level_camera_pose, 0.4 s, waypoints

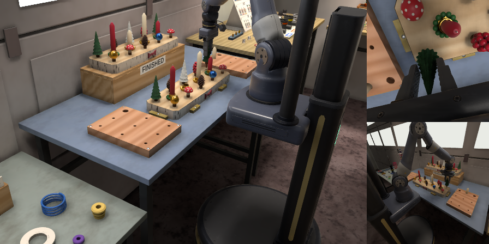R 137 553 1664, 0 100 -1, -52 0 -86, 30. Base. Camera 680, 2 49 87, 100 -4 0
R534638666500600499448500414030 B500500500

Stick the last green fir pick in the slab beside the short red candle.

R534641666500600500448500414026
